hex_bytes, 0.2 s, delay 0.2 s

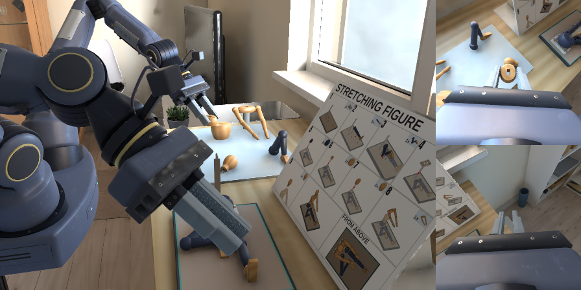R 10 232 332, 72 61 -32, -41 0 -91, 17. L -28 323 991, 58 72 -38, -55 0 -84, 35. Base. Camera 462, -1 38 93, 100 2 0

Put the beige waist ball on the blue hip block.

800800800800800800D868BA9E38328C77E4720C44800800800
